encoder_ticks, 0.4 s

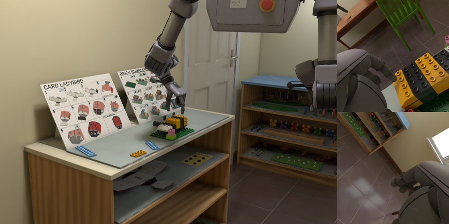R joints -19 6 125 158 68 -166, 377 -259 972, 3 -32 -95, 96 -24 11, 96, tips 15 -12 123, 26 105 124, 5 106 125, -16 106 122, -40 102 103. L joints 11 29 76 64 -102 -107, 387 394 905, 0 0 -100, 24 97 0, 48, tips 15 -4 124, 24 -90 126, 5 -44 69, -11 -39 62, -27 -38 57. Torso joints 635. Base. Camera -1306 -175 1361, 91 33 -25, 34 -94 1
1832,2113,3469,3845,2826,159,96,15,-12,123,26,105,124,5,106,125,-16,106,122,-40,102,103,2178,2379,2908,2772,892,827,48,15,-4,124,24,-90,126,5,-44,69,-11,-39,62,-27,-38,57,635,0,0,2048

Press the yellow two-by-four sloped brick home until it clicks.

1832,2114,3469,3845,2827,159,96,15,-12,123,26,105,124,5,106,125,-16,106,122,-40,102,103,2208,2367,2846,2742,892,767,49,15,-3,124,24,-89,126,5,-43,74,-11,-40,66,-27,-38,59,635,0,0,2048
